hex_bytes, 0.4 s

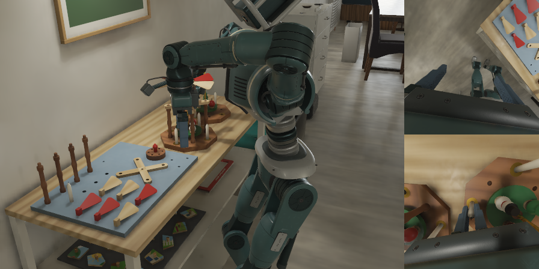R -59 767 1983, -13 99 3, 23 0 97, 13. L -64 455 983, 0 100 0, -13 0 99, 110. Base. Camera 1613, -1 42 91, 100 3 0

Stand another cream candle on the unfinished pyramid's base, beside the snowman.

7F27F787F800800800FEE800800800800800800000800800800
